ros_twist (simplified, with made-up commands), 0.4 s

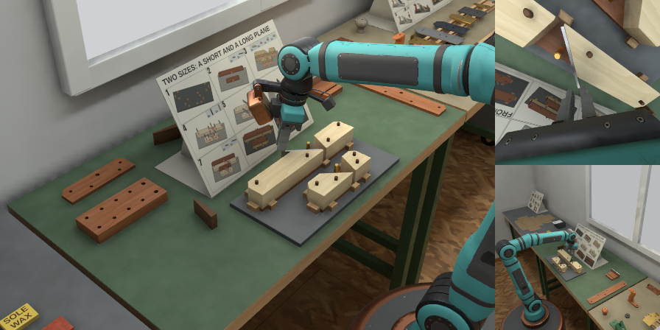R 503 -180 930, 17 5 -98, -26 96 0, 13. Base. Camera 340 978 1730, 17 -79 -60, -98 -20 -1

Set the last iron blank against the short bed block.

twist: {linear: {x: -0.074, y: -0.180, z: 0.056}, angular: {x: -0.01, y: -0.01, z: 0.49}}
gripper: {position: 0.013}
cmd_vel: {linear: {x: 0.000, y: 0.000}, angular: {z: 0.000}}
